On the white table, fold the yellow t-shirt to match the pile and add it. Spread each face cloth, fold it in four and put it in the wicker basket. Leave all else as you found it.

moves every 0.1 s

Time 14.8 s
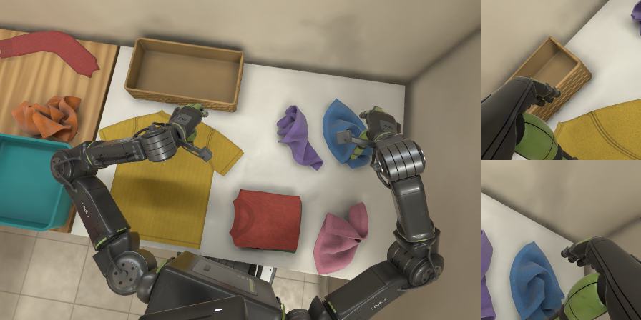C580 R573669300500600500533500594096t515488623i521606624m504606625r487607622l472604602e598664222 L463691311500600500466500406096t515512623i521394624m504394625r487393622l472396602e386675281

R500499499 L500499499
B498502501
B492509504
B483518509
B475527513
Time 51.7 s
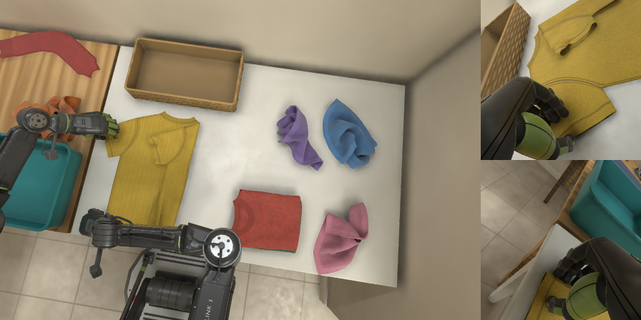C580 R386721237500600500401500515025t515526625i521566625m504566625r488566622l472568609e486669228 L381720315501600500403501477024t515472624i521433625m504434625r487433622l473432609e333667243

Rt500507499i500495500m500495500r500494500l500494500 L502503499t500496500i500505500m500505500r500506500l500505500
R503502499t500507499i500494500m500495500r500494500l501494500 L502503499t500496500i500505500m500505500r500506500l500505500
R503502498i500494500m500495500r500494500l501494500 L502503499t500496500i500505500m500505500r500506500l500505500
R503502498t500505500i500494500m500495500r500494500l500494500 L502503499t500496500i500505500m500505500r500506500l500505500
R503502499t501505500i500494500m500495500r500494500l500494500 L502503499t500496500i500505500m500505500r500506500l500505500
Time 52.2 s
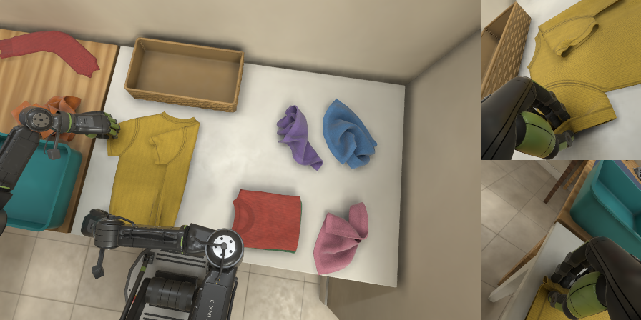C580 R387721237500600500401500515009t514533624i521557626m504558625r488556622l472558610e487669227 L383720316501600500403501477009t515466624i521442625m504442625r487443622l473440609e335667243

R504502499t501505500i500494500m500495500r500494500l500494500 L501503499t500496500i500505500m500505500r500506500l500505500
R504502499t501506500i500493499m500495500r500494500l500494500 L501503499t499495500i500505500m500505500r500506500l500505500
R503502499t500506500i500493498m500494500r500495499l500495500 L502503499t499495500i500505500m500505500r500506500l500505500
R503502498t500506499m500494499 L502503499t500494500i500506500m500505500l500505500
Rt500504499i499497499m500498499 Lt500493500i500506499m500505500l500505500
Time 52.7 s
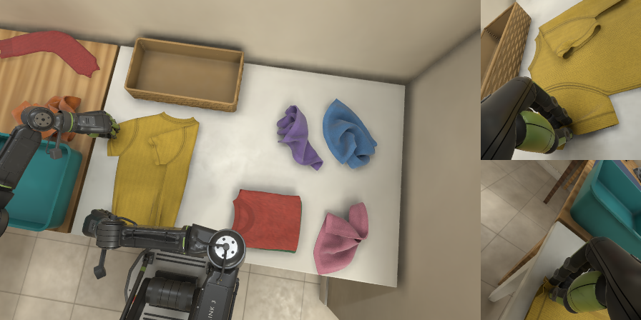C580 R388721237500600500401500515000t514538625i522551626m504551626r487548621l472550610e488669227 L384720316501600500403501477000t515463625i521448626m504449626r487452622l472448609e336667244

Rt503524491i498486495m501494496r500499500 Lt500495498i500503499m500501499
Rt506540478i497477489m501489493 Lt502474490i498514495m501507497
Rt509549467i496470484m501485491 Lt505457476i497524488m501512493
Rt509549467i496471484 L500503498t508449466i497530484m501515492
hold
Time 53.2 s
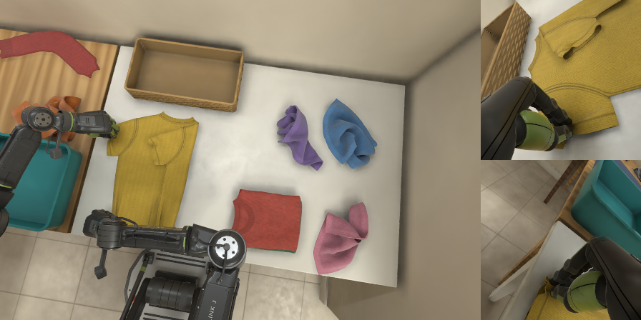C580 R389721237500600500401500515000t514540624i522550626m504551625r487547622l472549610e489669227 L384720316500600500403500477000t516461625i521449626m507450625r487453622l473451609e336667244

Rm501485492
hold
hold
Rt509548468i496470483m502484491
hold
R502502500
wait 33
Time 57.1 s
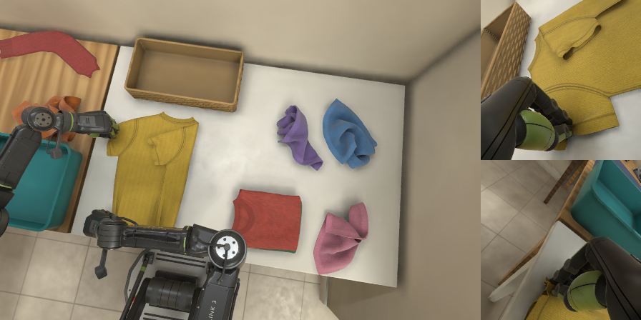C580 R389721237500600500401500515000t513542624i522551626m503551625r487547622l472549610e489669227 L384720316500600500403500477000t516460625i521449626m505451625r487453622l473451609e336667244

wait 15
R500501500 L501500498
R499500500 L503497498500501501500
R498498499 L505492498
R497496499 L507487497501502500500t507450466
R497494498 L508483497501502501500
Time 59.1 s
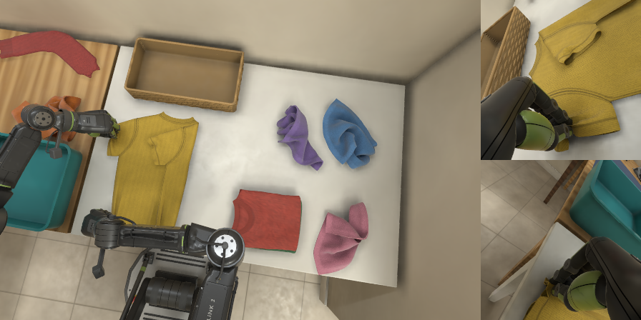C580 R388720237500600500401500515000t513543624i522551626m502551626r487547622l472549610e488669227 L386718316500600500402500479000t516460625i521449626m505451625r487453622l473451609e336666244

R497493498 L510481497501503502500
R499492499m503484491 L513480496501504502500
R500492499 L515480496502504502500
R503491499500500502500 L516480496502504503500
R505490498500500503500 L517482495502505503500
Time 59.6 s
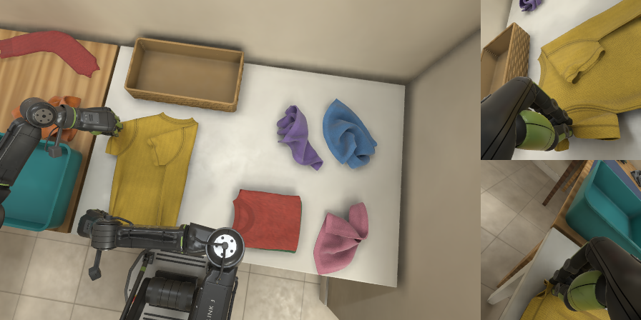C580 R387716237498600500401498515000t513543624i522551626m503551626r487547622l472549610e488667228 L393707314495600503401495486000t516460625i521449626m505451625r487453622l473451609e338662246

R508491498501500505500 L519483495503505504500
R509491497501500506500 L521484495503506504500
R510494497501500505500 L522484494504506505500
R509497497501500505500 L523485493504507506500
R508498497501500505500 L523487494505508507500
